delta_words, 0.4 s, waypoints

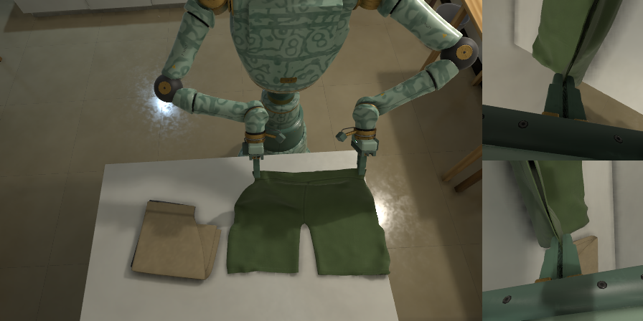R 12 1028 464, 2 76 -65, 2 -65 -76, 3. L 368 1029 469, 1 75 -66, -2 66 75, 3. Base. Camera 1246, -4 89 45, 100 4 0

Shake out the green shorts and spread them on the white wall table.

R left 1 down 47 away 49 tipaway 2 close 3 L down 47 away 48 tipaway 2 close 3 B500500500
